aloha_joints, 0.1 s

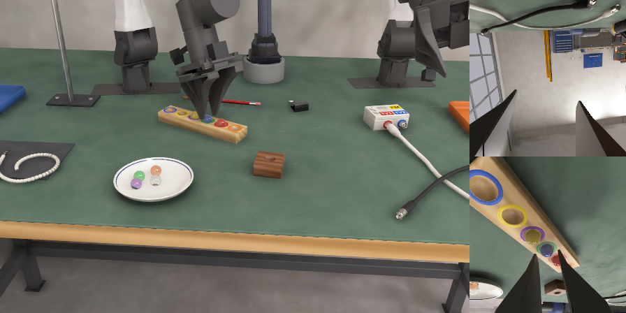R joints 34 -10 133 33 90 0, 284 -148 39, 33 23 -92, -56 83 1, 26. L joints 6 -56 166 -9 95 -15, 344 298 137, 98 -1 -19, 6 96 27, 75. Camera 1084 -170 395, -87 8 -49, 9 100 1
[0.102, -0.973, 2.898, -0.161, 1.666, -0.255, 1.00, 0.594, -0.167, 2.322, 0.575, 1.567, 0.008, 0.35]

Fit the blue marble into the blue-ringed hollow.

[0.102, -0.973, 2.898, -0.161, 1.666, -0.255, 1.00, 0.594, -0.163, 2.333, 0.560, 1.567, 0.008, 0.35]
